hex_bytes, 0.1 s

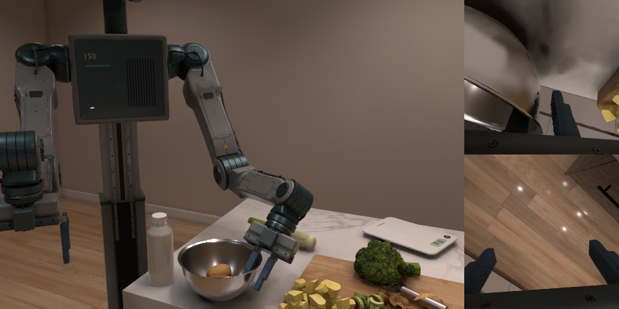R -372 387 765, 0 100 0, 94 0 33, 110. L 41 496 881, -48 74 -47, 84 24 -48, 22. Camera 552, 0 23 97, 100 0 0

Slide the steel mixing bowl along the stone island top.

800800800800800800000800800800800800800A7A
